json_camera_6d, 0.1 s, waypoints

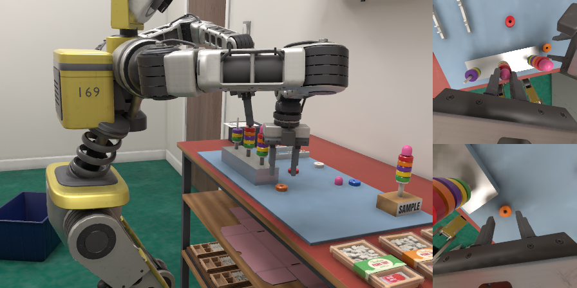R 171 69 1069, -4 97 25, 100 3 3, 44. L 96 -70 1187, 15 96 23, -6 24 -97, 21. Base. Camera 386, 4 -97 -25
{"right": {"position": [0.171, 0.069, 1.069], "rotation": [-0.024, -0.247, 0.969, 0.999, 0.034, 0.033], "gripper": 0.044}, "left": {"position": [0.096, -0.070, 1.187], "rotation": [0.987, -0.129, -0.093, -0.059, 0.242, -0.968], "gripper": 0.021}, "base": [0.000, 0.000, 0.000]}

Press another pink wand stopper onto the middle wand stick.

{"right": {"position": [0.171, 0.068, 1.069], "rotation": [-0.024, -0.247, 0.969, 0.999, 0.034, 0.033], "gripper": 0.044}, "left": {"position": [0.096, -0.070, 1.187], "rotation": [0.986, -0.137, -0.095, -0.059, 0.243, -0.968], "gripper": 0.001}, "base": [0.000, 0.000, 0.000]}
